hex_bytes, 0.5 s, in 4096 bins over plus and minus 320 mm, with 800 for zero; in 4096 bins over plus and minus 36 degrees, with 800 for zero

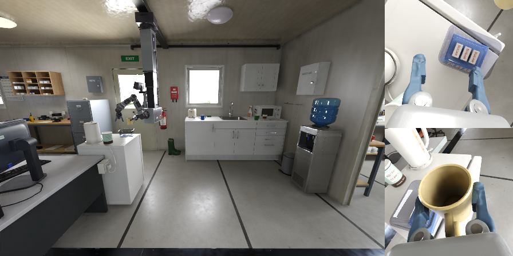R -943 369 2058, -79 37 -48, -52 0 85, 71. L -981 337 1816, -27 86 43, 93 12 34, 72. Base. Camera 1425, 0 24 97, 100 0 0

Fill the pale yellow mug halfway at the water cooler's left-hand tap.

8008008008008008002398008008008008008000004D7688520
